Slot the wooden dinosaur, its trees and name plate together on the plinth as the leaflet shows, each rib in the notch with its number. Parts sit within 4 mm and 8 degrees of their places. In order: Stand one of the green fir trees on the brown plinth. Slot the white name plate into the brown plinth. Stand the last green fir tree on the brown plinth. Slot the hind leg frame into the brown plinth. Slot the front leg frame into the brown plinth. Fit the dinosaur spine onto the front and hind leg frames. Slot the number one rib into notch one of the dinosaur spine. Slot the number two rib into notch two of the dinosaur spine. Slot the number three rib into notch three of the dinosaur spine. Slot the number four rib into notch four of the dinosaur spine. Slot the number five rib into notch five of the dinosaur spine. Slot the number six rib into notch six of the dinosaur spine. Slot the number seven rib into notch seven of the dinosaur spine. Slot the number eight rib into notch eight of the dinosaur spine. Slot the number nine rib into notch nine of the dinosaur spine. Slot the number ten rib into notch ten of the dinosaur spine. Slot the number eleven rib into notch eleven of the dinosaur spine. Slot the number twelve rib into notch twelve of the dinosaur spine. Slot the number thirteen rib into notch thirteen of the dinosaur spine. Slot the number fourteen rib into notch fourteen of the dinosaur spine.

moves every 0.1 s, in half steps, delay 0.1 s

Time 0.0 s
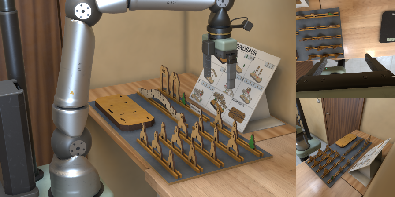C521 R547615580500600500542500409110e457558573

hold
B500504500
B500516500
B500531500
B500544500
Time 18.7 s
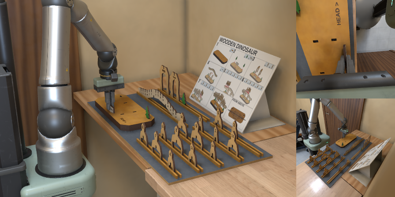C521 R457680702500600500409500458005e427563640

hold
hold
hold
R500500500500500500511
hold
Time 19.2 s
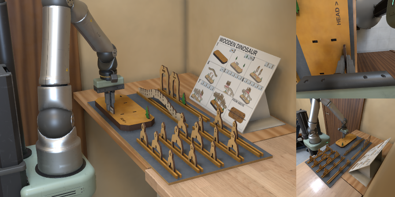C521 R457681702500600500409500458005e427563641

hold
hold
R500490500
R500470500
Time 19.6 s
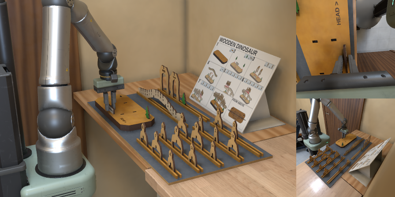C521 R457681702500600500409500458016e427563641

R504456501
R515454504
R535460511500500500516
R558466518e504506517
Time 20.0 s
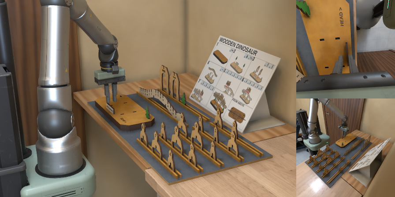C521 R459671703500600500409500458017e427561636

R577474523e510512535
R591480529e522518545
R601486529
R601490529
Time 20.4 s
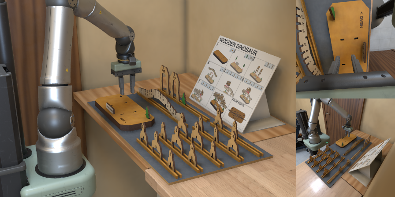C521 R477666708500600500409500458032e429563642

R601494529
R601496529
R601498529
R601500529
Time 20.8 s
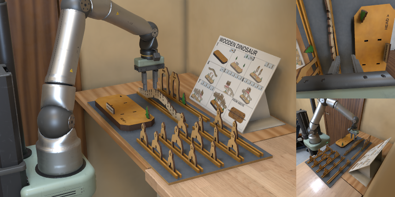C521 R499664714500600500409500458032e439570654

R596500528
R585502527
R564502520
R541502513
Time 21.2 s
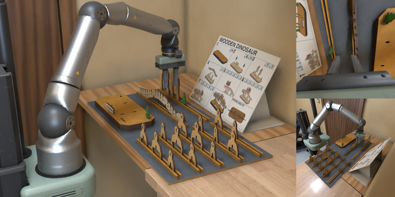C521 R519665720500600500409500458032e451580664

R520500507
R509500502
hold
hold
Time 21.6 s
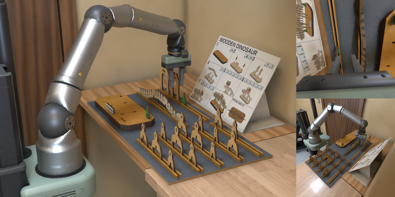C521 R524665721500600500409500458032e455584666

hold
R513510506
R527520512
R531530516
R528534513
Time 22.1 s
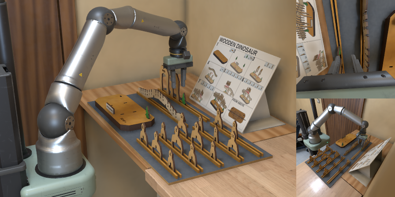C521 R527668723500600500409500458032e459588669

R521540510
R513544506
R505538504
R502528501
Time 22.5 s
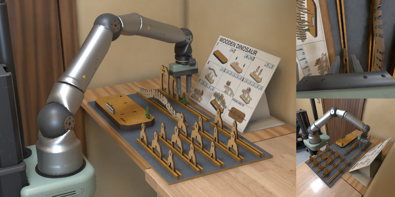C521 R531675725500600500409500458032e462593671

R500518500
R500512500
hold
hold
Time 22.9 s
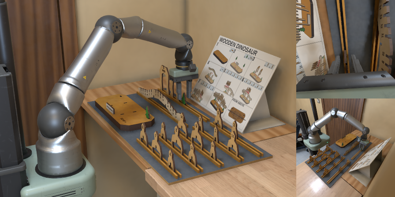C521 R531680725500600500409500458032e463594672

R500500500500500500468
hold
hold
hold
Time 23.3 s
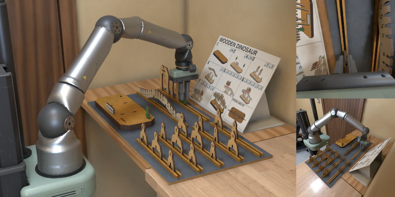C521 R531680725500600500409500458005e463594672

hold
hold
R500478500
R497454500
R489438504
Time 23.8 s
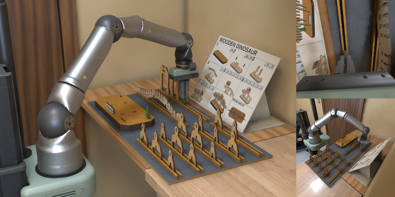C521 R531677725500600500409500458005e463594672

R476434506
R453432513
R432436519
R413448523
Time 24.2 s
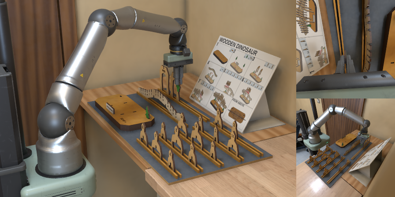C521 R524663727500600500409500458005e458588669

R403464526
R399484527
R399502530
R400520529
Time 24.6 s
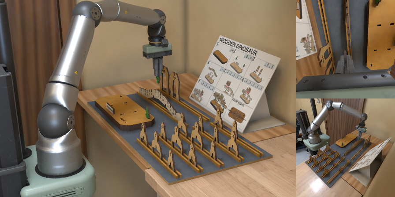C521 R502657733500600500409500458005e446580666

R399534527
R398540529
R400540529
R410538526
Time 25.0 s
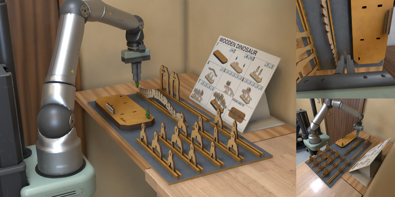C521 R480664739500600500409500458005e435578666

R422536521
R446532515
R468524510
R485514503
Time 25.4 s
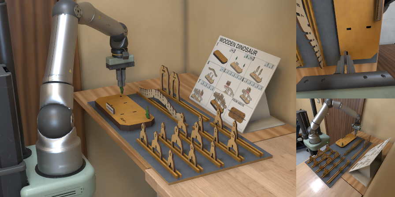C521 R466671743500600500409500458005e428578668

hold
hold
hold
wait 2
R502506501
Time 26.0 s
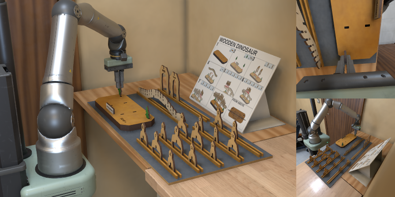C521 R464672744500600500409500458005e428579669

R502512501
R500512500
R500506500
hold
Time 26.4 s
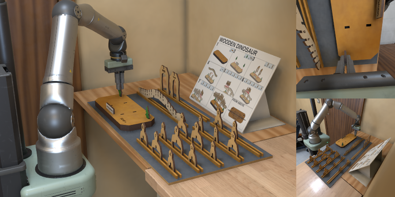C521 R464674744500600500409500458005e428579669

R502502501
R503502503
R504502501
R504502501
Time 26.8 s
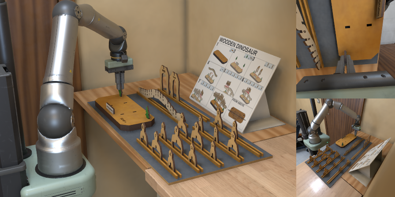C521 R465674744500600500409500458005e428580670

R506502502
R504506501
R502510501
R500514500
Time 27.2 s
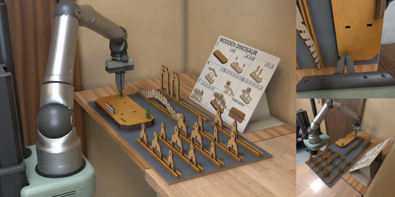C521 R465675744499600500409499458005e429580670

R498514499
R498508499
hold
hold
R499502502500500500510
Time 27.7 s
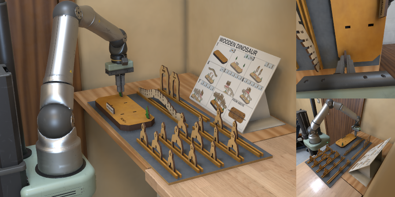C521 R465677744500600500409500458005e428580670

hold
hold
hold
R501486498
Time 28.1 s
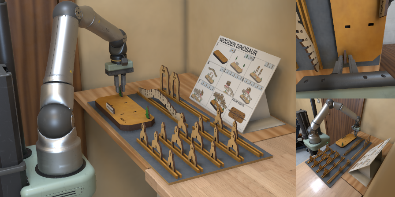C521 R465677744500600500409500458015e428580670

R500464500
R506444502
R513436506502500501500
R531438513506500502529
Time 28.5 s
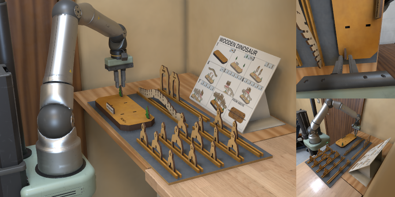C521 R465670744500600500409500458015e428578668

R549444523509500505500
R567450532513500506500
R579458537515500507500
R584466539516500508500
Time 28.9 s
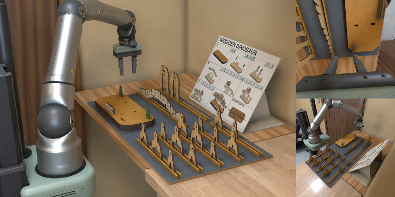C521 R475657749497600507409501458044e434579668

R587474539516500508500
R587482539518500507500
R586490541518500507500
R581500537516500508500
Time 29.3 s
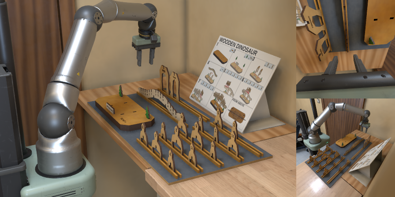C521 R494651757491598519409500458044e448586672

R574508533515500507500
R556514526512502505500
R536522520509500502500
R518518510504500501500
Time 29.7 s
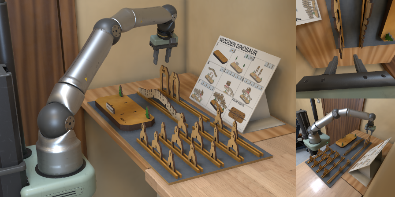C521 R510652764486595529409500458044e462598676

R507508504
hold
hold
hold
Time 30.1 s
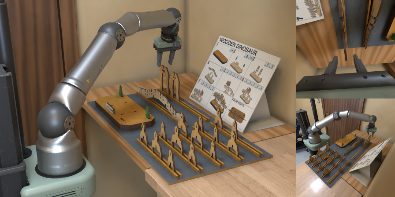C521 R512655766486594531409500458044e464601677

R498520499
R498540499
R500544500
R500540500e494504508
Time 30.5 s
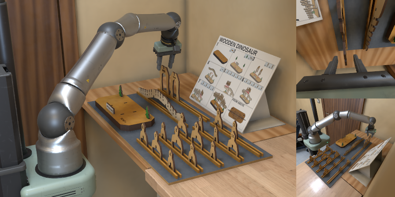C521 R512661766486594531409500458044e464601678

R500532500502500501500
R500524500
R501514498
R501510498
